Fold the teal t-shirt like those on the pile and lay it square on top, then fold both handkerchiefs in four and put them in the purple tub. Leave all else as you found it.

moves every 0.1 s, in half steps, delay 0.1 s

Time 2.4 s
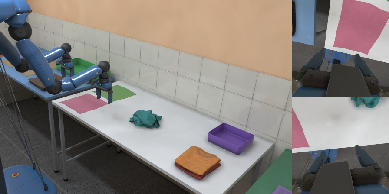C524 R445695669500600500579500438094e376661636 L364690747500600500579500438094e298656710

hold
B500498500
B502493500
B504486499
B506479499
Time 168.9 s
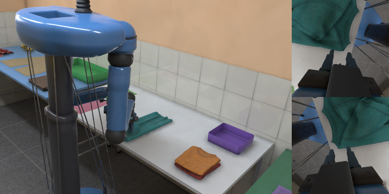C524 R487724619500600500570500571040e479678540 L460724645500600500430500429041e382677633

R500510497503500497500 L500512497503500497500
R499522496506500495500 L499524493504500496500
R499528496507500493500 L500528492506500495500
R499528496506500495500 L502528496506502495500
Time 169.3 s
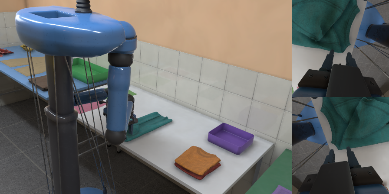C524 R487727618502600502570497571040e479677538 L460727644501600502430502429041e381677634

R500528497504500496500 L500530497
R501528499 L500528500500500497500
R500522500 L501522501
R500516500 L500516500
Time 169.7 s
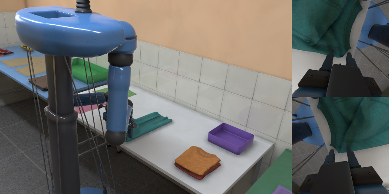C524 R487734618505600505570493571040e479676535 L461734644504600505430506429041e378676634

L500508500
R500502500
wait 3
L500500500
R500502500 L500502500
hold
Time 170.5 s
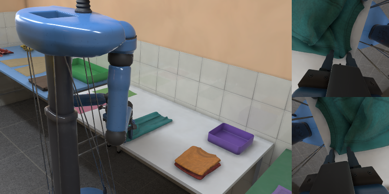C524 R487735618505600506570493571040e479676535 L461735644505600504430506429041e378676634

R500502500 L500502500
hold
L500502500
R500502500
R501502501500500500495 L500502500500500500494
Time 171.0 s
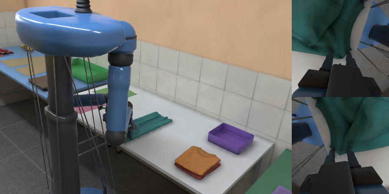C524 R487736618505600506570493571040e479676535 L461736644505600505430507429041e378676634

R503502503 L501502501
R504502504500500500490 L504502504501500501490
R505502506500500500490 L505502506500500500490
R505500506500500500490 L505502506500500500490
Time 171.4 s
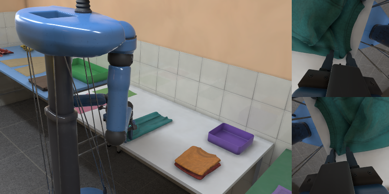C524 R488736618505600506570492571030e479676535 L461736644505600505430507429037e379676634

R504502504500500500490 L504504504500500500490
R506502503500500500490 L505504506500500500490
R507502505500500500490 L504502504499500501492
R505502506497500500490 L504504504499500501490
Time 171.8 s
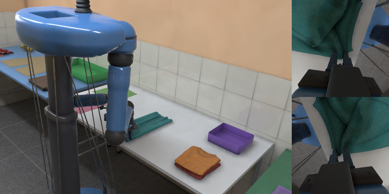C524 R489736619505600506570492571020e479677536 L463736646505600505430507429015e380677634

R505502506497500500490 L505504506500500500494
R506504503500500500494 L505504506500500500494
R507504505500500500494 L504504507
R507504505 L504504507
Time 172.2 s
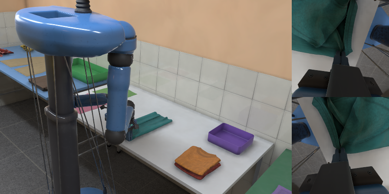C524 R490736621505600506570493571005e479677538 L463736646505600505430507429005e381677634

L504504504
hold
R500504500500500500490
hold
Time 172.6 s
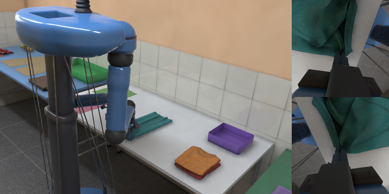C524 R491736621505600506570493571004e478677539 L464736647505600505430507429004e382677634

hold
R501496499500500497500 L501498501501500499500
R503490500502500496500 L503490503503500497500
R501480501504500496500 L504480504507498496500
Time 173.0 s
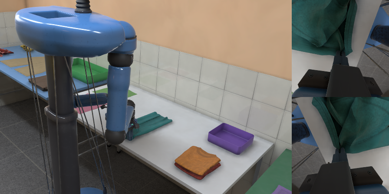C524 R491735621506600506570491571004e478677538 L464735647506600506430508429004e382677634

R503472503507500493500 L505472506509498495495
R507462505510500491500 L507464507510500491500
R510456508512500489500 L510456508512500489500
R512456511512502489500 L514456512512500489500
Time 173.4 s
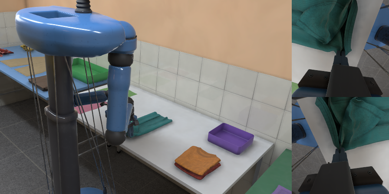C524 R492728622511599513569483570004e479677536 L466728649511599513431517430003e380677634

R516458515512502489500 L516458518512500489500
R519460521512500489500 L519460521512500489500
R521462524512500489500 L520462522512500489500
R524464524510500491500 L523464522510500491500
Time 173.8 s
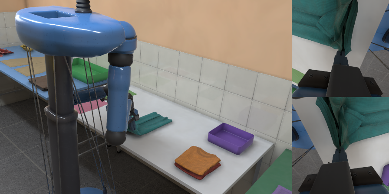C524 R496719626519596521568471568004e479676535 L469719652519596521433528432002e379677635

R524466524507500493500 L524466524509500495500
R524468524503500494500 L524468524506500497500
R526470525502500496500 L526470525503500497500
R527472527503500497500 L527474527503500497500
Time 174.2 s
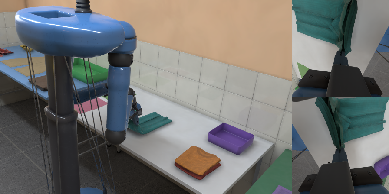C524 R501712631524594525566465567004e479677539 L474712658523594526434535433002e384678635

R528474528 L528474528
R528478528501500499500 L530476530503500497500
R530480530 L530480530
R530482530501500499500 L530484530
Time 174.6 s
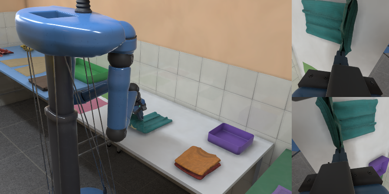C524 R507707637524593527566464566004e478679547 L480707663524593527434537434002e392679634

R530484530 L530484530
R531486531 L531486531
R531488531 L531488531500500500500
R531490531499500501500 L531490531499500501500
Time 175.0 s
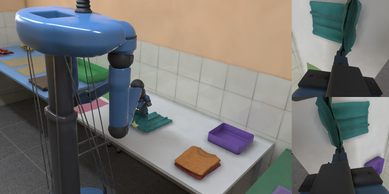C524 R514703645525593527566463566004e480680557 L488703671524593528434537434002e401680636

R531490531 L531490531
R531492531 L531492531
R531494531499500501500 L531492531499500501500
R527494527 L525494528
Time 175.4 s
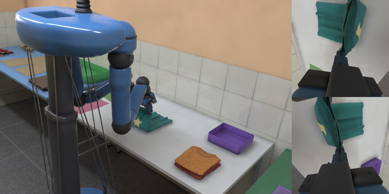C524 R521701652524594526566465567004e483680566 L495701678523593527434535434002e411680639

R523496522 L522498521
R516498518 L516498515
R511498512 L511498512500500500500
hold
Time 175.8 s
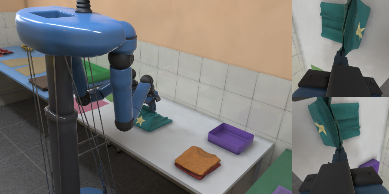C524 R525701656523594526566466567004e486679573 L499701682523594526434535433002e417679641

L501500501
hold
hold
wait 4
R504498504499500501500 L503496503
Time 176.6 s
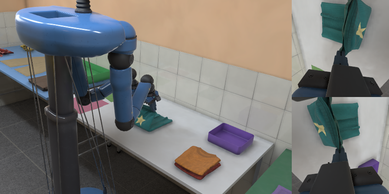C524 R526701657523594526566465567004e486679574 L500701683523594526434534433002e418679642

R508496509 L507494507499500501500
R512494513499500501500 L512494513
R518494516499500501500 L517494519499500501500
R523494522497502503500 L523494522497500503500
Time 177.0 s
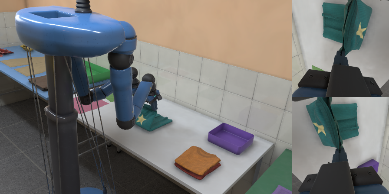C524 R528700659522594525566467567004e487678577 L502700685522594525434533433002e421678643

R527496527496502501500 L526496525497500503500
R528498528496500501500 L527498527497500503500
R527498527497500503500 L527498527497500503500
R527502527496500504500 L526502525496500504500
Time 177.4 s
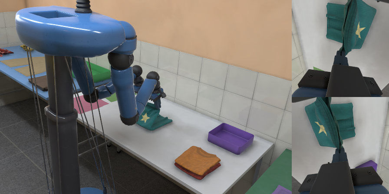C524 R533699664521595522567470568004e492676585 L507699690520595523433530432002e428676647

R526506525496500504500 L526506525496500504500
R526510525496500504500 L526510525496500504500
R523516525496500504500 L523516525494500505500
R523520522494500505500 L521520524494500505500
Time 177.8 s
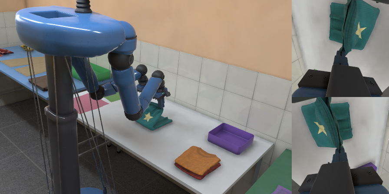C524 R540701671517597518568476569004e496673592 L513701697516597518432524431002e436673652

R522522521494500505500 L523520522496500504500
R522522521497500506500 L522522521496500504500
R520524519494500505500 L520524519494500505500
R519526518494500505500 L517526519494500505500
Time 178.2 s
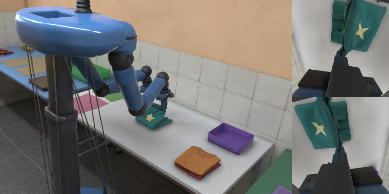C524 R545707676512598513569482570004e501670599 L518706702512598514431519430002e442670656

R517526519494500505500 L516528518494500505500
R515530516494500505500 L515530516493500507500
R515532514494500505500 L513532515493500507500
R514532512493500507500 L514532512494500505500
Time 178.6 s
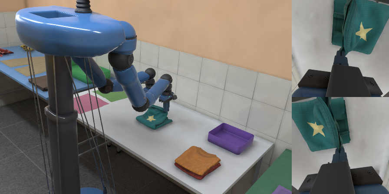C524 R548713679508599508570489571004e505665605 L522713706507599509430511429002e448665661

R511532512493500507500 L512532511494500505500
R509536510494500505500 L509534510494500505500
R510536508496500504500 L508536509496500504500
R508532506496500504500 L507532507496500504500
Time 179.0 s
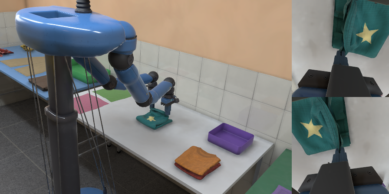C524 R551721682503600503570496571004e509660610 L524721708503600504430505429002e453661665

R505528506497500503500 L505528506496500504500
R504524504497500503500 L504524504497500503500
R503518503 L503518503499500501500
R501512501499500501500 L501514501499500501500
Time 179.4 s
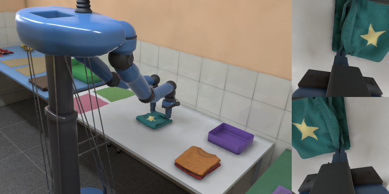C524 R552727683501600500570499571004e512656614 L525727710500600501430501429002e457656668

R500510500499500501500 L500510500499500501500
hold
hold
hold
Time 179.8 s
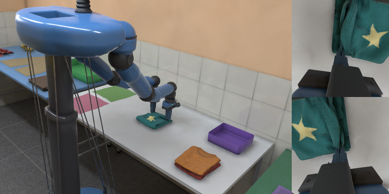C524 R552729683500600500570500571004e513654616 L526729710500600500430500429002e458655669

hold
R500500500499500501518 L500500500499500501520
hold
L500498500500500500500
hold
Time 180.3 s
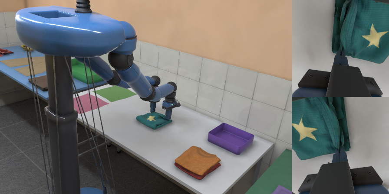C524 R552729684500600499570501571009e513654616 L526729710499600500430499429009e459654669

hold
L500500500
hold
hold
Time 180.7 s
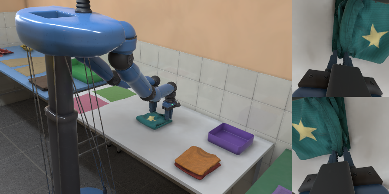C524 R552729683500600499570501571022e513654616 L526729710499600500430500429022e459654669

hold
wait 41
R503500503 L503500503
R508500509 L508500509
R515498516501500499500 L518498516
